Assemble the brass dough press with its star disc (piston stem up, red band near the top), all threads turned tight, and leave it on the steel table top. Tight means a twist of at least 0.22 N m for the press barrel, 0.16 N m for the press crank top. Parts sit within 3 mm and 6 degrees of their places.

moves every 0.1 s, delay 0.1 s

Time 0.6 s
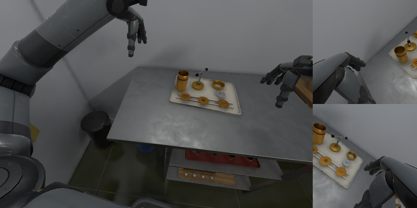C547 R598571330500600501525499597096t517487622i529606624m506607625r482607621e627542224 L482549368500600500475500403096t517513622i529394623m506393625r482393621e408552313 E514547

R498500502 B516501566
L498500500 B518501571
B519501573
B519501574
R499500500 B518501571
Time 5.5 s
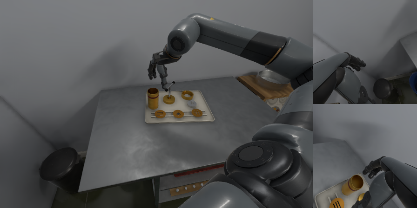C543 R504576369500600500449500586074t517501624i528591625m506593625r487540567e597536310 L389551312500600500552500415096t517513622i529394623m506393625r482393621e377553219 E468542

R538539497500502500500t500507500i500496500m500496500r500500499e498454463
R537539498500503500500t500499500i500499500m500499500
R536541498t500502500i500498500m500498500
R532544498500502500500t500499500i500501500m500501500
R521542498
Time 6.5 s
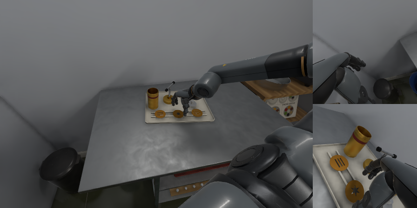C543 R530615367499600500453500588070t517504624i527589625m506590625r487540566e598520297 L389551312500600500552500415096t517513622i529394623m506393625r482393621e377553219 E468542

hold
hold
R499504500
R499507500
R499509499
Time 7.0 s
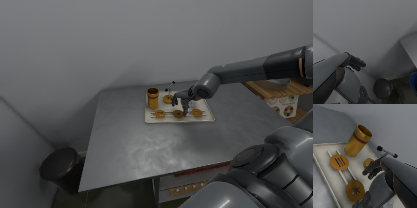C542 R530616367500600501453499588070t517504624i527589625m506590625r487540566e598520297 L389551312500600500552500415096t517513622i529394623m506393625r482393621e377553219 E468542

R499510499
R499510500
R500510500
R500510500
R500509499
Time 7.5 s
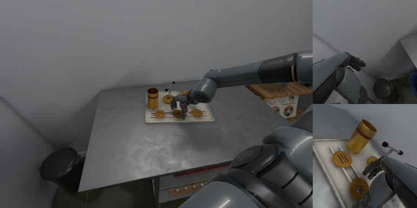C542 R529621367500600500453499588070t517504624i527589625m506590625r487540566e599524300 L389551312500600500552500415096t517513622i529394623m506393625r482393621e377553219 E468542

hold
R500501500
Rt500499500m500499500
Rt500505500i500497500m500497500r500500499
Rt500511500i500494500m500494500r500500497
Rt500514500i500493500m500493500
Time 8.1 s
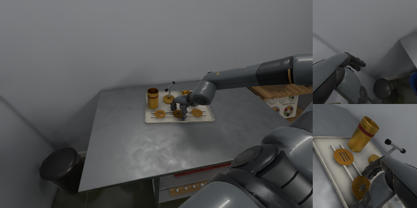C542 R529623367500600501453499588069t517504624i527589625m506590624r487540566e599526301 L389551313500600500552500415096t517513622i529394623m506393625r482393621e377553219 E468542

Rt500510500i500497500m500496500r500500497
R500503500t500494499i500504500m500504500r500500503
Rt500490499i501507500m500506500
R501504500t500488499
R501503500t500491500m500504501
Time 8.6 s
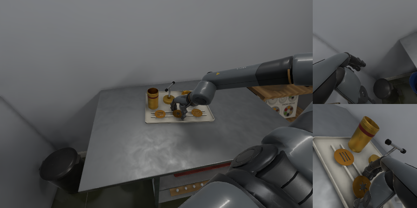C542 R529623367500600500453500588063t517508624i527587625m506587624r487540566e599526301 L389551313500600501552500415096t517513622i529394623m506393625r482393621e377553219 E468542

Rt500496500m500504501
R500500501t501500500
Ri500499500m500505501
R500501500t500502500m500504500
hold
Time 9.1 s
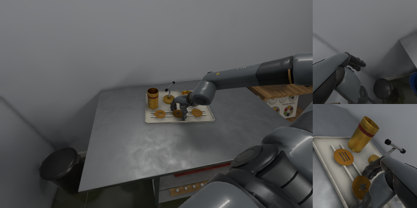C542 R529623367500600501453499588072t517502623i528590625m506590625r487540567e599526301 L389551312500600500552500415096t517513622i529394623m506393625r482393621e377553219 E468542

Rt500502500
hold
R500502500t500501500m500501500
R500503500
R500503500
Rm500500501
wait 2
R500503500500499500500t500505500i500496500m500496500
Rt500506500i499491500m500491500
Ri499490500m500489500
R501502500t500506500i500495500m500495500
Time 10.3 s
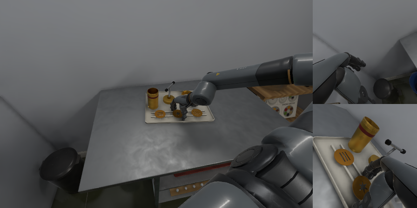C542 R529623367499600501453499588067t517504623i527586625m506588624r487540567e599526301 L389551313500600501552500415096t517513622i529394623m506393625r482393621e377553219 E468542

Rt500506500i500499500m500496500
Rt500506500i500501500
Rt500506500
Rt500502500i500499500m500499500
Rt500504501i500497500m500498500r500500498
Rr500500497
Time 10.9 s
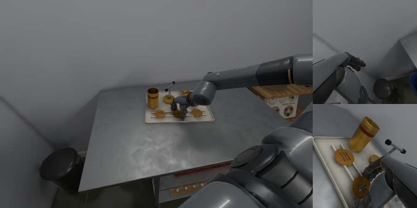C542 R529623367499600501453499588057t516509623i527584625m506581625r487540567e599526301 L389551313500600501552500415096t517513622i529394623m506393625r482393621e377553219 E468542

Rt501505500
Rr500500497
R501501500
R501495502500500500500
R502488505499502500500
R507484515499507500500t499504500i500497500m500496499r500501499
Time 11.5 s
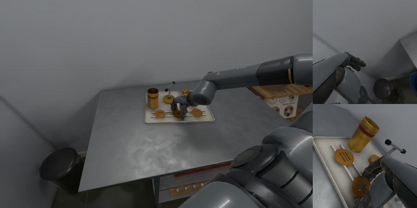C543 R529623367500600500453499588055t517511623i527583625m506581625r487541562e599526301 L389551312500600500552500415096t517513622i529394623m506393625r482393621e377553219 E468542

R512484526500513500500
R515488533500517500500
R517490537500518500500
R518492537500518500500
R518491537501518499500
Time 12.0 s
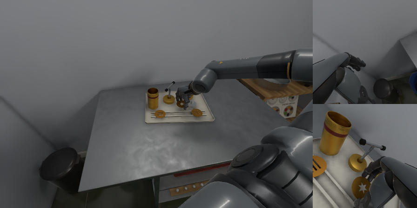C542 R536616381499600499475501597054t516510623i527581625m506580624r487542562e599528302 L389551312500600501552500415096t517513622i529394623m506393625r482393621e377553219 E468542

R517491536501518499500
R517491536501518500500
R517494535500518500500
R515496532500517499500
R510503522501511499500
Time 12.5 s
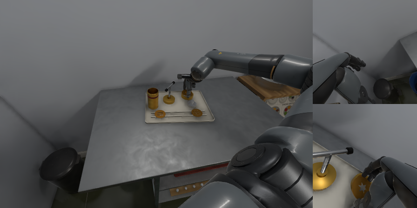C542 R545611401499600499509501600054t516510623i527581625m506580624r487542562e599541310 L389551312500600501552500415096t517513622i529394623m506393625r482393621e377553219 E468542

R504508511501505499500
R501507503
R500502500
hold
hold
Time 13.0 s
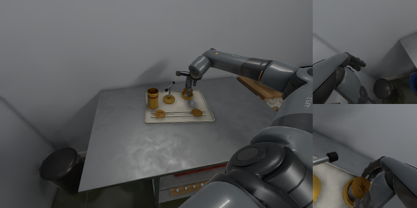C542 R548613407500600500520500598054t516510623i527581625m506580624r487542562e597547314 L389551312500600500552500415096t517513622i529394623m506393625r482393621e377553219 E468542

R501505500
R501510500
R501512500
R500511500
hold
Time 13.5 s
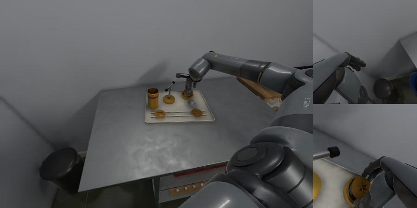C543 R548617407500600500520500598054t516510623i527581625m506580624r487542562e597548314 L389551312500600500552500415096t517513622i529394623m506393625r482393621e377553219 E468542

R500502499
Rt501505500i500499500m500498500
hold
Rt501504500m500498500
Rt500501500i500499500m500499500
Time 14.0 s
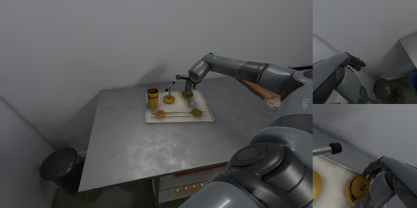C542 R548618407500600500520500598054t516510623i527581625m506580624r487542562e597549314 L389551313500600501552500415096t517513622i529394623m506393625r482393621e377553219 E468542

R500501500t499499500i500501500m500501500
Rt499498500
R500501500500499500500t500498500i500503500m500502500
Rt500497500i500503500m500503500
Rt500494500i501506500m500509501r500500501
